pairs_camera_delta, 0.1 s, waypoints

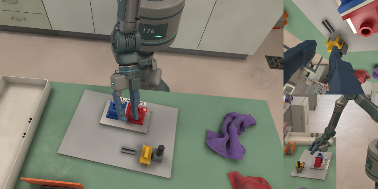R -28 72 695, 8 96 27, 87 -21 46, 30. Camera 760, 7 -56 -83

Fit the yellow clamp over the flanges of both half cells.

position x=+27 y=+29 z=-14 rotation rx=-0.5 ry=+8.1 rz=+11.7
